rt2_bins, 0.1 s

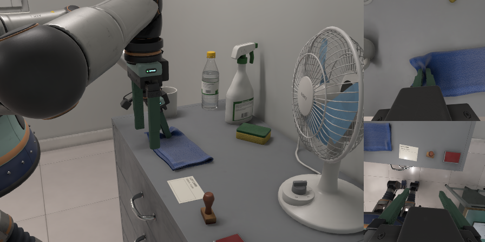R 365 -250 224, -1 0 -100, 1 -100 0, 80. L 542 129 20, 32 3 -95, 5 -100 -1, 8. Camera 193 -833 513, 35 84 -40, 92 -39 -1

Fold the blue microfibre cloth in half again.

0 128 128 128 128 128 128 1 128 128 128 128 128 128 233
